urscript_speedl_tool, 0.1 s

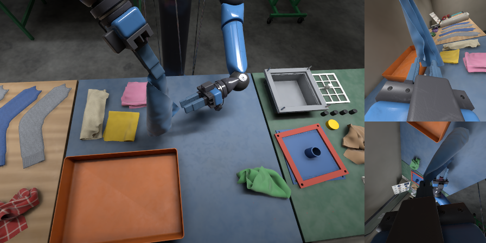R -43 304 251, 50 80 -32, -50 57 65, 2. L 41 516 276, -89 10 -45, -34 52 79, 29. Base. Camera 704, 5 92 39, 100 -6 0

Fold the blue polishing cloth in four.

speedl(in_tool([0.000, 0.000, 0.000, 0.00, 0.00, 0.00]), a=5) # right
rq_move(254) # right
speedl(in_tool([0.002, -0.001, 0.066, 0.00, 0.00, 0.00]), a=5) # left
rq_move(175) # left
set_base([0.000, 0.000, 0.00])
